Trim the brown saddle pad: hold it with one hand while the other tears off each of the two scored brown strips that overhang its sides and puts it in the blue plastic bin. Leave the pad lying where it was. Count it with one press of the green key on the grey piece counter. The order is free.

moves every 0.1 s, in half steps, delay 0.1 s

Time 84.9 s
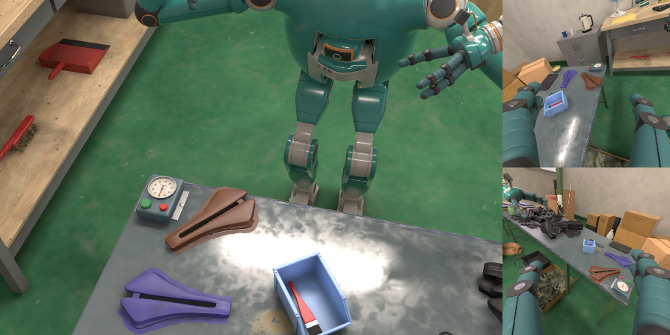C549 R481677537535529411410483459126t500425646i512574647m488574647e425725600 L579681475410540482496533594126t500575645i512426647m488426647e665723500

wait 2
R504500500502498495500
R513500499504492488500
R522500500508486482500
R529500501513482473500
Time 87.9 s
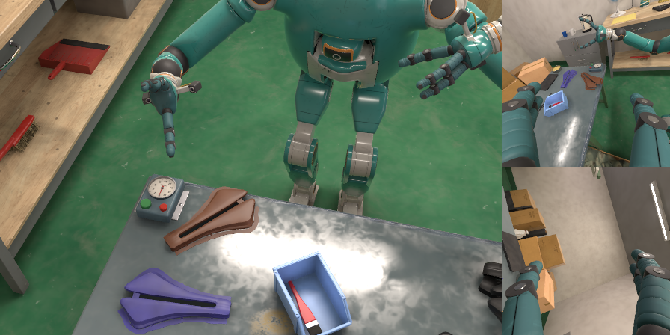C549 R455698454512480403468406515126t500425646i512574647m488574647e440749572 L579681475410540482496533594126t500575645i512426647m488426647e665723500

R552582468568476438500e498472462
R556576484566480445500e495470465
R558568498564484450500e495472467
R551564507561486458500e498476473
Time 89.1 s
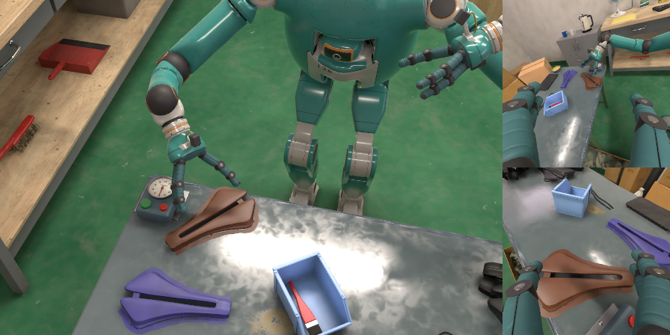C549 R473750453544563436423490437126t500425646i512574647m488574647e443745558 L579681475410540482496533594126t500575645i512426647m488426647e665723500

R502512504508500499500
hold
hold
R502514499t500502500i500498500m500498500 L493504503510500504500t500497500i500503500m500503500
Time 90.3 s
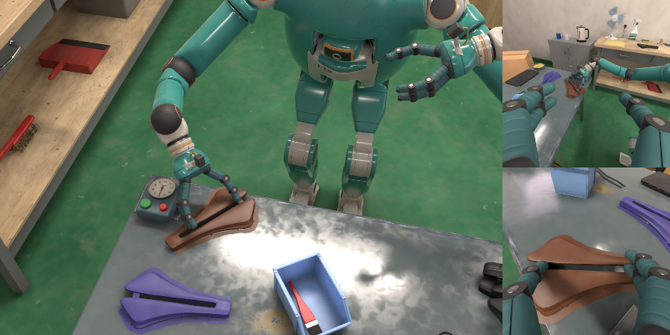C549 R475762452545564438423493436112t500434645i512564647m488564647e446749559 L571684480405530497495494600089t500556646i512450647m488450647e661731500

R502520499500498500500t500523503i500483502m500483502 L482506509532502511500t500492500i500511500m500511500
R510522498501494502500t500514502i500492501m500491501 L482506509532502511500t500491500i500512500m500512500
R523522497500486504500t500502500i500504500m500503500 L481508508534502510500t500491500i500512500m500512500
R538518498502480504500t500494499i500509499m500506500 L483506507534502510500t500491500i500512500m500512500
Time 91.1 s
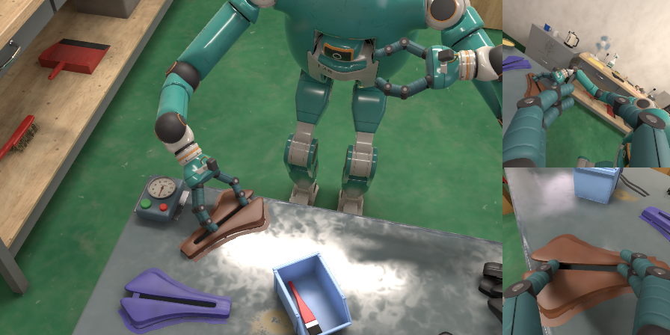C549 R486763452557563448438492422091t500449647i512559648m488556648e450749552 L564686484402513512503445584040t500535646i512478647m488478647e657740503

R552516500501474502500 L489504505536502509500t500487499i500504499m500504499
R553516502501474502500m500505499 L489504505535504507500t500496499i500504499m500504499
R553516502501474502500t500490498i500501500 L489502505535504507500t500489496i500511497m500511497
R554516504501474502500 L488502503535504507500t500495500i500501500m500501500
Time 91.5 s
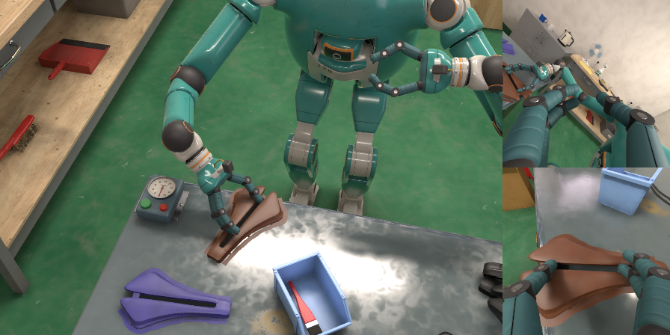C549 R496763452566563460454492412095t500447647i512561647m488556648e454747546 L562687486401504516508425566023t500523645i512483646m488483646e656745504

R554516504501474502500m500506499 L491502504535504507500t500497501
R554516504501472502500 L491504504535504507500t500501501i500498501m500498501
R552516505501474502500 L490504502535504507500t500491497i500507498m500507498
R543516504501480502500 L492502501535504507500t500500501i500498501m500498501
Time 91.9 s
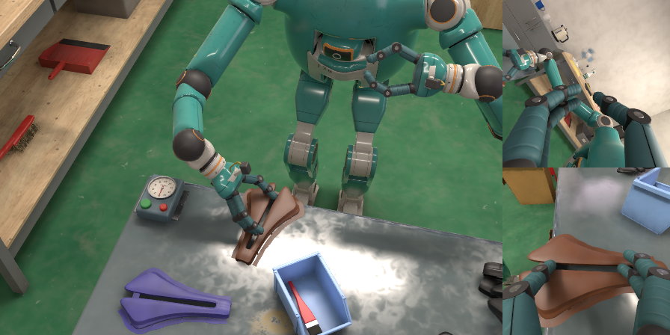C549 R508763453573564475474492404096t500445647i512562647m488555648e459745539 L559687487402492519515409540013t500517644i512486646m488486646e654749507

R529514503501486502500 L494500500537506506500t500501501i500497501m500497501
R519502503501490502500t500497499i500494500m500500499 L493502499537506506500t500504502
R510486503t500492499i500501500m500507499 L493504499535506505500
R504472500500500500500t500497499i500495499m500501499 L494502500530504505500e490518508
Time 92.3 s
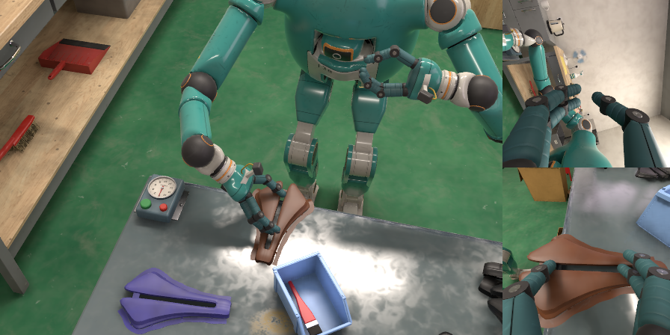C549 R512763453574564481481493402096t500444646i512559647m488555647e461744536 L558687487403483520520403516016t500517645i512484646m488484646e653752509

R500466500t500495500i500502500m500505500 L496500502523504504500
R500478500t500496500i500503500m500504500 L498500501514502503500
R499492498m500505500
hold
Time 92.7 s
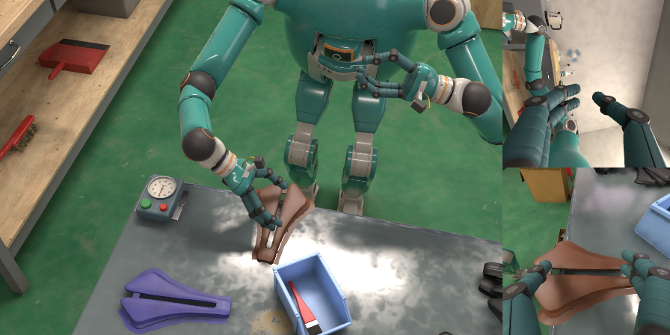C549 R512758453574564480480492402108t500437646i512562647m488562647e461743536 L557687487404478519523403501017t500518646i512484646m488484646e652754510

hold
hold
hold
hold
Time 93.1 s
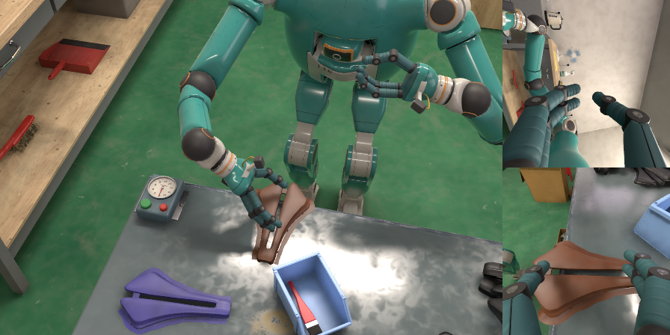C549 R512758453574564480480492402110t500436646i512563647m488563647e461743536 L557687487404478519523403501017t500518646i512484646m488484646e652754510

hold
hold
hold
hold
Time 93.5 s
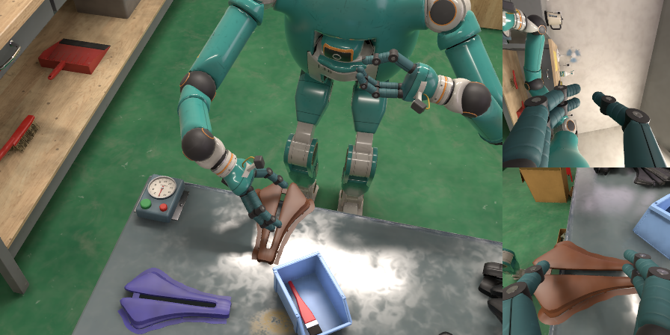C549 R512758453574564480480492402110t500436646i512563647m488563647e461743536 L557687487404478519523403501017t500518646i512484646m488484646e652754510

hold
R509496505499510498500t500505500i500498500m500497500 L497500499514504503500
R518492508499520498500t500506500i500496500m500496500 L496500500530508505500
R524490512501526497500m500496500 L494502500535508505500
R529488514500532496500i500496500m500496500 L496502500535508505500
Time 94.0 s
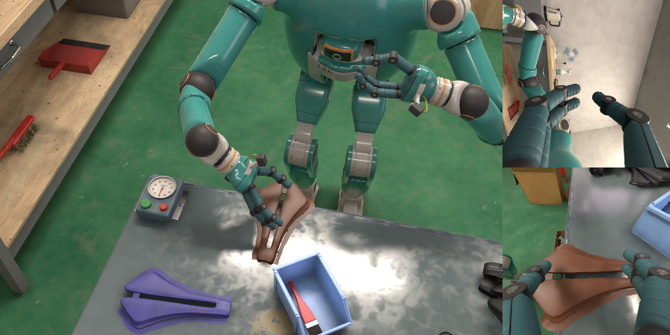C549 R515756454572563473471492405102t500441646i512560647m488560647e459746540 L557687487406473519525404486017t500518646i512484646m488484646e652756511

R528490515500534496500i500496500m500496500 L497502497535508507500
R524492512500534496500t500501500i500496500m500496500 L497502497535508507500
R522496511500534496500t500502500i500496500m500495500 L497504497535510505500
R519500510500532496500t500503500i500496500m500495500 L497504497535510505500
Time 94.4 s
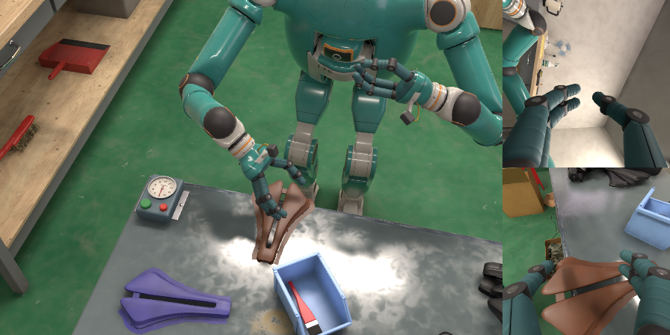C549 R521754457564561453444494417095t500443646i512555647m488555647e459753546 L556687487409463517527414457017t500518646i512484646m488484646e651759514

R515502509500532496500t500503500i500496500m500495500 L496504495535508505500
R511502506500534496500t500503500i500496500m500495500 L496504495535508505500
R507506506500534496500t500503500i500495500m500495500 L498504494535510507500
R504508505501534497500t500503500i500495500m500495500 L499506492535510507500
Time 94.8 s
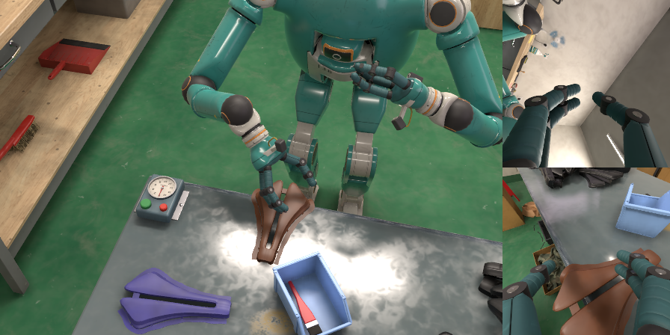C549 R523754458553558438425497434086t500446646i512550647m488549647e461758551 L555688485412455512527430434017t500518646i512484646m488484646e651762517

R502512504501532497500t500504500i500495500m500495500 L499506492535510507500
R499512503500528496500t500504500i500495500m500495500 L497506493535510505500
R496510502498522496500t500504500i500495500m500495500 L497508493533510506500
R496508500499516498500t500504500i500495500m500495500 L499508492530510505500
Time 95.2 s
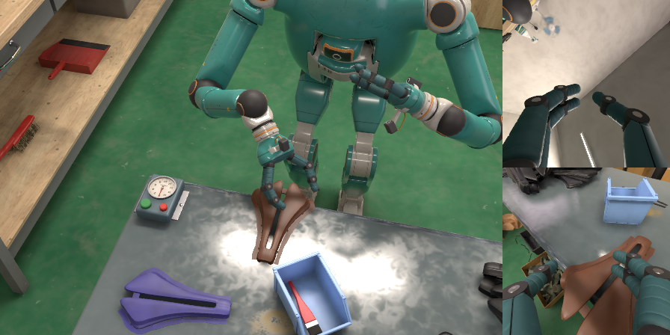C549 R522756459540557428413499451076t500450646i512545647m488543647e465763554 L555689483415448506524451416017t500518646i512484646m488484646e650764519

Rt500504500i500495500m500495500 L500506494519506503500
Rt500504500i500495500m500495500
Rt500504500i500495500m500495500
Rt500504500i500495500m500495500 L500498500500500500500
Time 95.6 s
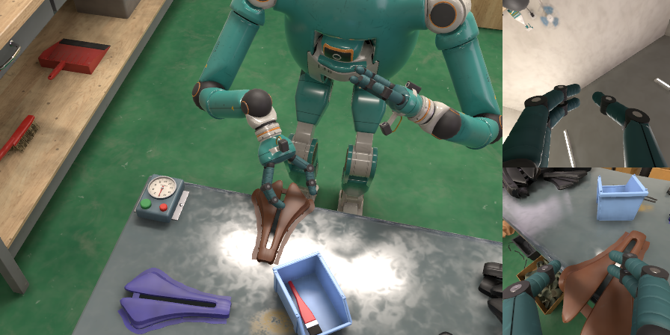C549 R522757458538557427411500454067t500455646i512540647m488538647e466764554 L555690483415447504522459412017t500518646i512484646m488484646e650765520

Rt500505500i500495500m500495500
Rt500505500i500495500m500495500
Rt500505500i500495500m500495500
Rt500505500i500495500m500495500 L499502498505502502500
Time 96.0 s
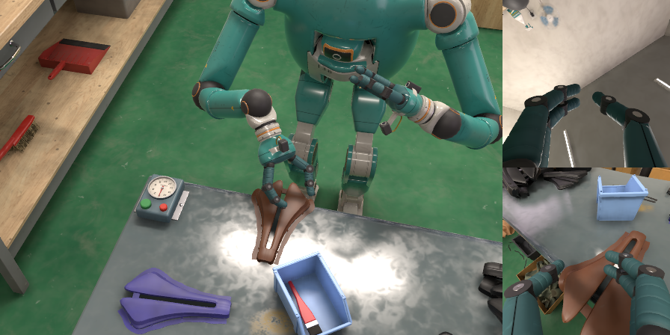C549 R522757458538557427411500454056t500460646i512534647m488533647e466764554 L555690483415447504522459411017t500518646i512484646m488484646e650765520

Rt500505500i500495500m500495500 L500504496517504504500
Rt500505500i500495500m500495500 L500508489533508508500
Rt500505500i500495500m500495500 L500514485548516513500
Rt500505500i500495500m500495500 L498522479563520517500e484526530
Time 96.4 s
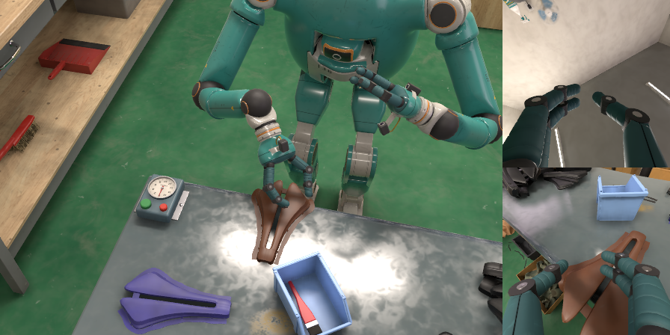C549 R522757458538557427411500454045t500466646i512528647m488527647e466764554 L555691481418443498519477405017t500518646i512484646m488484646e649767523

Rt500505500i500495500m500495500 L499530472577524520500e483530537
Rt500505500i500495500m500495500 L499542466589530527500e483532544
Rt500506500i500495500m500495500 L498556462599532531500e482532551
Rt500506500i500495500m500495500 L493572462607534534500
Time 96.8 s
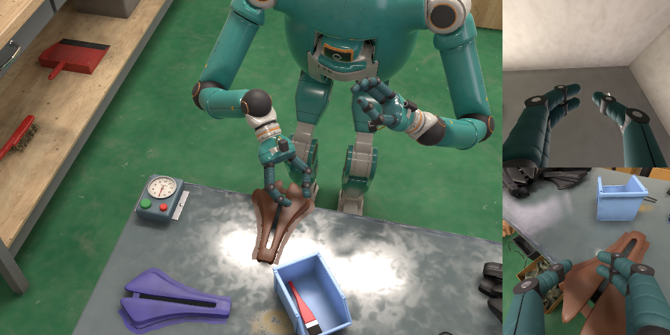C549 R522757458538557427411500454031t500473646i512522647m488520647e466764554 L554701472427437472493547412017t500518646i512484646m488484646e646774532

Rt500506500i500495500m500495500 L491588467614536540500
Rt500506500i500495500m500495500 L487602473617536543500
Rt500506500i500495500m500495500 L481612484616534546500
Rt500506500i500494500m500495500 L474618495615532548500e476524564
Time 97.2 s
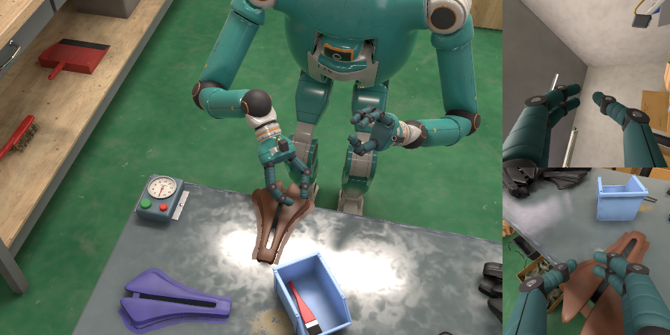C549 R522757458538557427411500454020t500479646i512517647m488515647e466764554 L552719466433450445458587473017t500518646i512484646m488483646e641781546

Rt500506500i500494500m500495500 L471618509609528546500e481518560
Rt500506500i500494500m500495500 L470614523604522544500e480514558
Rt500506500i500494500m500494500 L469606534596518541500e481510555
Rt500506500i500494500m500494500 L468594539587516538500e483508548
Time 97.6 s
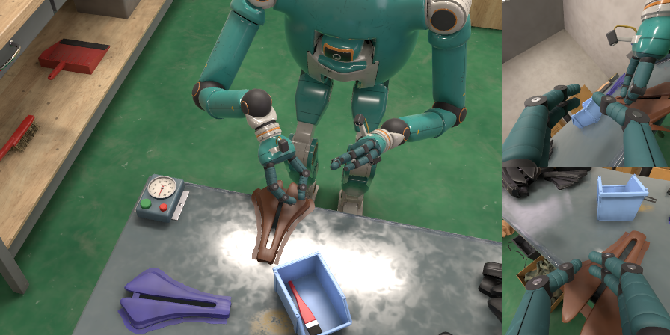C549 R522757458538557427411500454006t500487646i512510647m488510647e466764554 L546746468433481429433557548017t500518646i512484646m488483646e636784559

Rt500506500i500495500 L471578540576512532500e484506541
Rt500506500 L476562538559508523500e488504533
Rt500508496i500493497m500493497 L481544532544506517500e492502523
Rt500516491i500486493m500486493 L488528522529504512500e495500513
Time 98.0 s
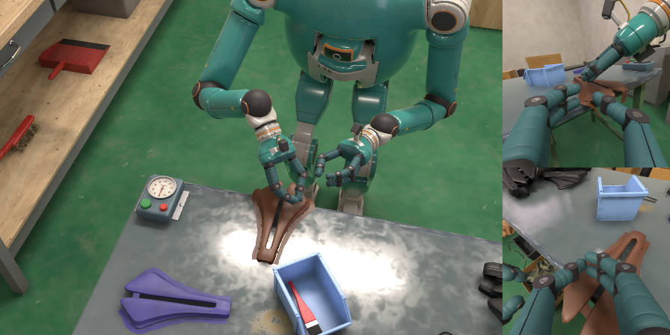C549 R522757458538557427411500454000t500494646i512505647m488505647e466764554 L540763477429503430431510571017t500518646i512484646m488483646e633785567

Rt500520488i500483491m500483491 L496512510515502505500
Rt500521488i500483491m500483491
Rt500514492i500489494m500489494
Rt500506497i500495498m500495498
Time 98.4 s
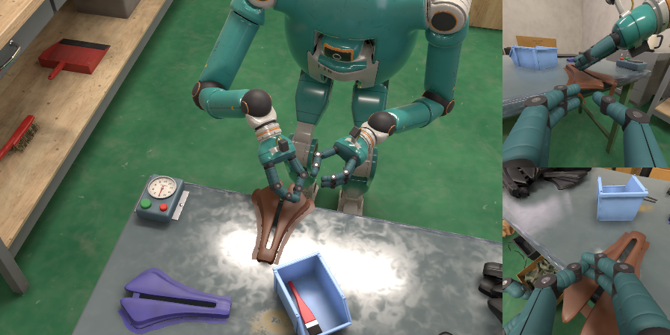C549 R522757458538557427411500454000t500497644i512502645m488502645e466764554 L539765479427507432431500573017t500518646i512484646m488483646e633785568

Rt500499500i500499500m500499500
Rt500498500i500501500m500501500
Rt500499500i500501500m500501500 L499502498
L493518494
L487538490
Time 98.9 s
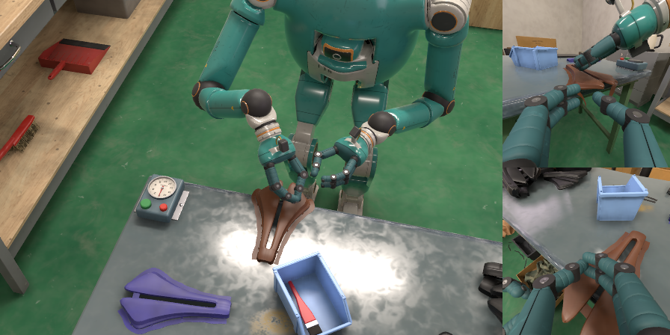C549 R522757458538557427411500454000t500495644i512503646m488503646e466764554 L538767479427507432431500573017t500518646i512484646m488483646e633785568

L484548487
L486550486498500501500
L490534491
hold
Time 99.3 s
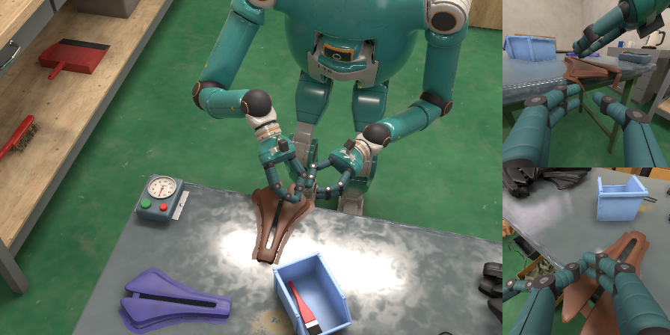C549 R522757458538557427411500454000t500495644i512503646m488503646e466764554 L535776476427506431431500573017t500518646i512484646m488483646e631785567

hold
Ri500499500
Rm500499500
Rt500501500 L495500493
L490498487
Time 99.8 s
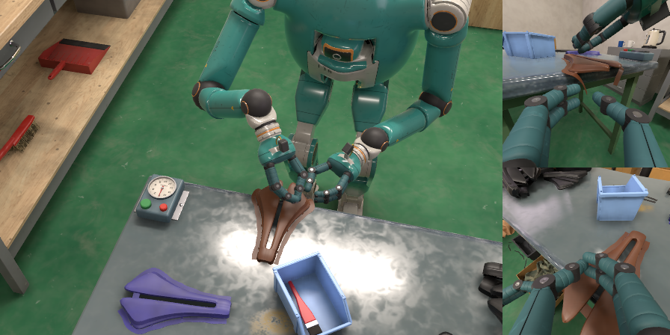C549 R522757458538557427411500454000t500495644i512503646m488503646e466764554 L535777476427506431431500573017t500518646i512484646m488483646e631785567

L489498483
L489500483
L487500484
L488500487
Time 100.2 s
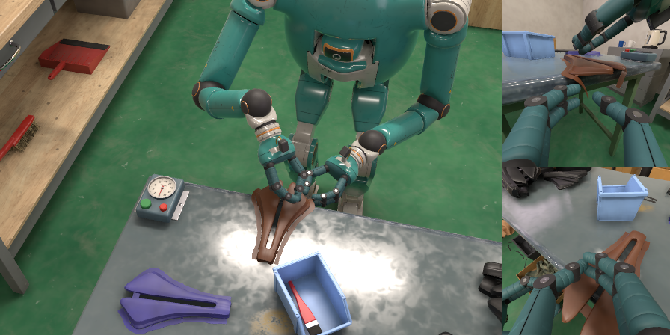C549 R522757458538557427411500454000t500495644i512503646m488503646e466764554 L532776472427506432431500573017t500518646i512484646m488483646e628785563

L489502489
L489500489
L493500492
hold
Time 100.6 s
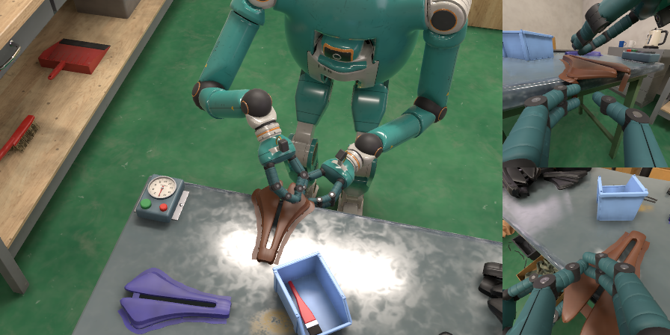C549 R522757458538557427411500454000t500495644i512503646m488503646e466764554 L530776470427506431431500573017t500518646i512484646m488483646e626786561

hold
L500500500
hold
L507500506
L515500511
L521502513
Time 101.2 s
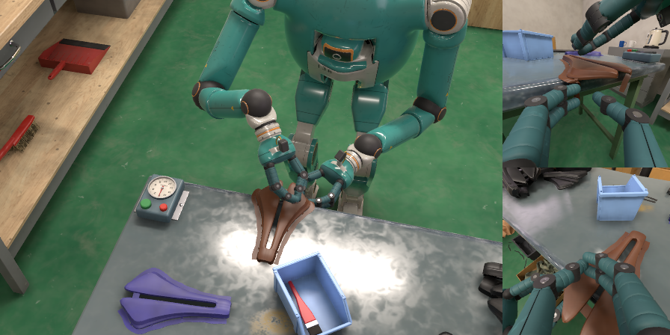C549 R522757458538557427411500454000t500495644i512503646m488503646e466764554 L531776471427506431431500573017t500518646i512484646m488483646e627786562

L520502511
L511500506
L503502503
hold
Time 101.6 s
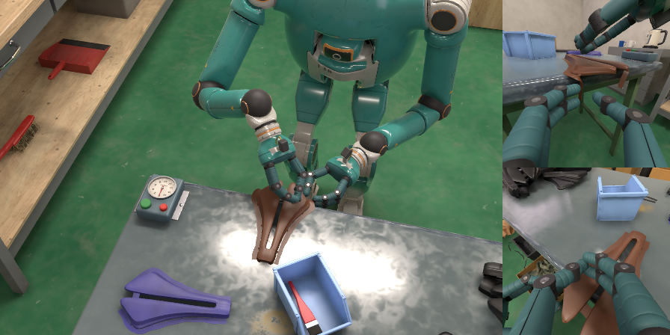C549 R522757458538557427411500454000t500495644i512503646m488503646e466764554 L534777472427506431431500573017t500518646i512484646m488483646e630785564

hold
Rt500502499i500498499m500498499
hold
hold
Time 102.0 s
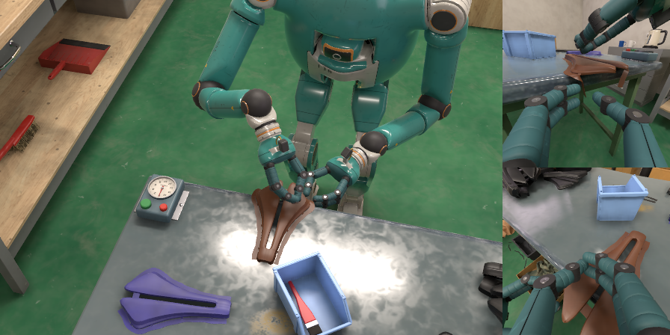C549 R522757458538557427411500454000t500495644i512503646m488503646e466764554 L534777473427506431431500573017t500518646i512484646m488483646e630785564

Rt500502500
hold
Rt500501500i500499500m500499500
hold
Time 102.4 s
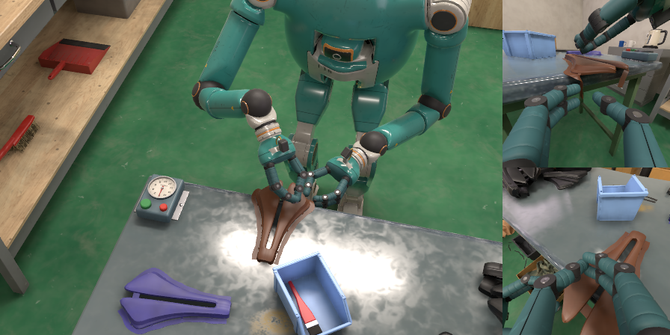C549 R522757458538557427411500454000t500495645i512503646m488503646e466764554 L534777473427506431431500573017t500518646i512484646m488483646e630785564

Rt500500499i500499500
Rm500499500
hold
Rt500501499i500499499m500499499
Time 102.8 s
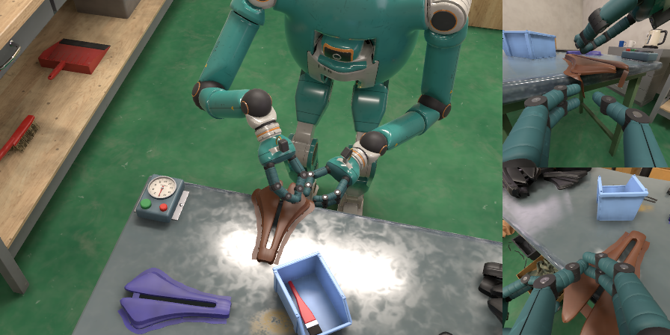C549 R522757458538557427411500454000t500494644i512503646m488503647e466764554 L534777473427506431431500573017t500518646i512484646m488483646e630785564

Rt500502500
hold
hold
hold
Le508498493
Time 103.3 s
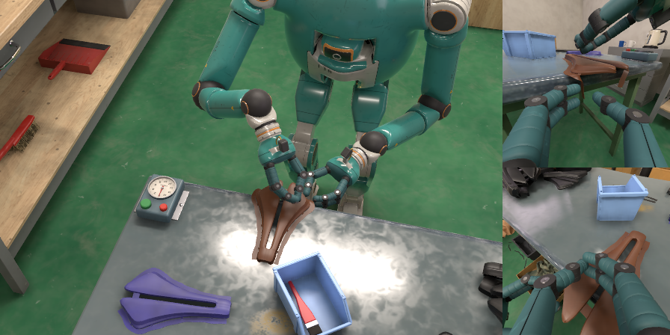C549 R522757458538557427411500454000t500495645i512503646m488503646e466764554 L534777473427506431431500573017t500518646i512484646m488483646e630785564

Le517496482
Le522496476
Le524496473
Le523494471
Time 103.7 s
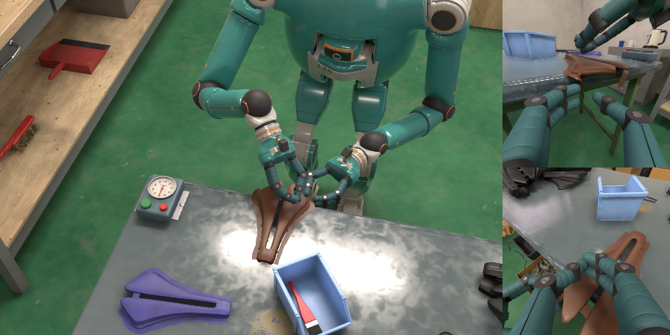C549 R522757458538557427411500454000t500495645i512503646m488503646e466764554 L534777472428507431431500573017t500518646i512484646m488483646e634785559

Le523492471
L498500501500498500500e517494478
L496500500500488500500e477506518
L494502500500476500500
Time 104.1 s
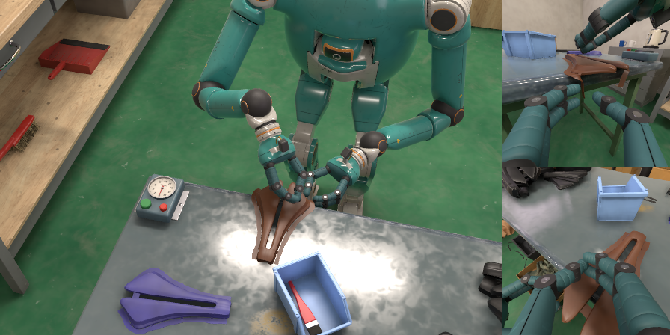C549 R522757458538557427411500454000t500495645i512503646m488503646e466764554 L534777472429506430430501571017t500518646i512484646m488483646e635784557

L491502499500470500500
L491502499500470500500e402504583
L493504499500470500500e405494573
L492502497500472500500e409486563
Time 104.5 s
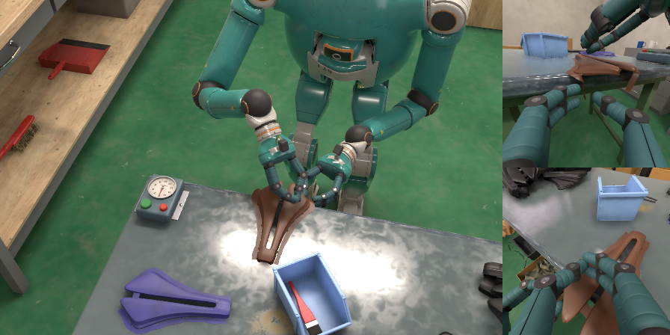C549 R522757458538557427411500454000t500495645i512503646m488503646e466764554 L533777472445506417416500555017t500518646i512483646m488483646e615785575

L490500491500482500500
L491502484e477498492
L492502480e498504473
R500500500 L491502482
